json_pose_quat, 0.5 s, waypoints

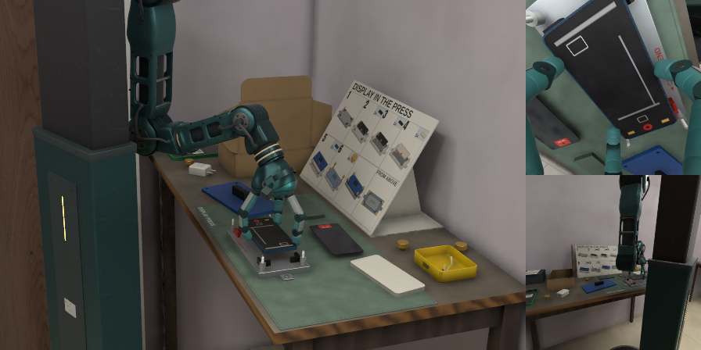R 161 -282 53, 0 0 -100, -12 99 0, 105, tips 0 -64 152, 48 28 153, -55 32 152. Base. Camera -915 -1381 731, 65 68 -34, 73 -68 2
{"arm": {"position": [0.161, -0.282, 0.053], "rotation": [0.001, -0.059, 0.998, 0.001], "gripper": 0.105, "thumb": [0.000, -0.064, 0.152], "index": [0.048, 0.028, 0.153], "middle": [-0.055, 0.032, 0.152]}, "base": [0.000, 0.000, 0.000]}

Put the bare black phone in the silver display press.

{"arm": {"position": [0.160, -0.280, 0.032], "rotation": [0.001, -0.056, 0.998, 0.000], "gripper": 0.090, "thumb": [0.000, -0.061, 0.153], "index": [0.033, 0.019, 0.152], "middle": [-0.052, 0.030, 0.152]}}
